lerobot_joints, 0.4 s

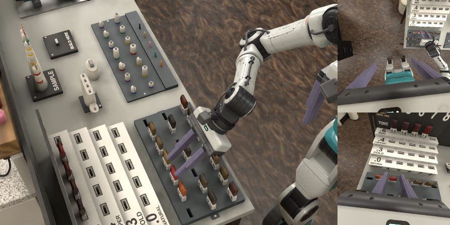R joints 9 43 -22 126 16 -83 48, 493 -299 887, 63 -12 -77, -18 -98 0, 43. L joints 145 8 -104 72 143 -103 64, 372 12 1297, 0 0 -100, 0 -100 0, 128. Torso joints 400. Camera 869 206 1991, -33 -48 -81, -83 56 1
{"right_j1.pos": 9.1, "right_j2.pos": 42.9, "right_j3.pos": -22.2, "right_j4.pos": 125.8, "right_j5.pos": 15.6, "right_j6.pos": -83.4, "right_j7.pos": 48.2, "right_grip.pos": 33, "left_j1.pos": 144.6, "left_j2.pos": 8.1, "left_j3.pos": -103.6, "left_j4.pos": 72.3, "left_j5.pos": 142.8, "left_j6.pos": -102.8, "left_j7.pos": 63.6, "left_grip.pos": 100, "t1.pos": 399.8}

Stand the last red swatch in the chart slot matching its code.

{"right_j1.pos": 7.3, "right_j2.pos": 42.4, "right_j3.pos": -23.0, "right_j4.pos": 123.7, "right_j5.pos": 13.8, "right_j6.pos": -80.3, "right_j7.pos": 48.4, "right_grip.pos": 33, "left_j1.pos": 144.6, "left_j2.pos": 8.1, "left_j3.pos": -103.6, "left_j4.pos": 72.3, "left_j5.pos": 142.8, "left_j6.pos": -102.8, "left_j7.pos": 63.6, "left_grip.pos": 100, "t1.pos": 399.8}
